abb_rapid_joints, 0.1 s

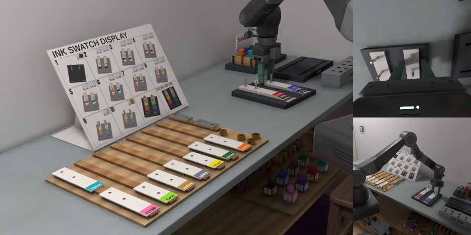R joints 7 65 59 0 55 -24, 689 -141 41, 0 0 -100, 30 -95 0, 47. Torso joints 466. Base. Camera -626 911 566, 82 -43 -37, -48 -88 -4
MoveAbsJ [6.8,65.4,59.0,0.0,55.3,-24.4], vmax, fine, tool0;
g_MoveTo 46.8;
Set_torso [466.5];
Set_base [0.0,0.0,0.0];

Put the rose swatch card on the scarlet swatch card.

MoveAbsJ [6.7,63.0,59.3,0.0,57.5,-24.3], vmax, fine, tool0;
